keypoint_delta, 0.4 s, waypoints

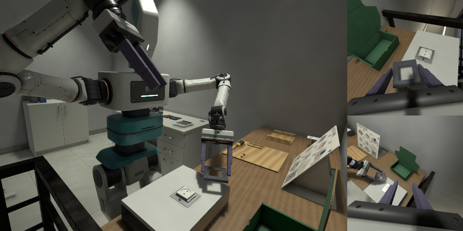R -38 20 416, 62 77 -14, -23 0 -97, 50. L 179 356 608, -12 77 -63, -98 0 18, 88. Base. Camera 1296, 1 23 97, 100 -4 0

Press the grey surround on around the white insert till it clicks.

R500500500499500500499500500 L437503432464499563410499487 B500500500
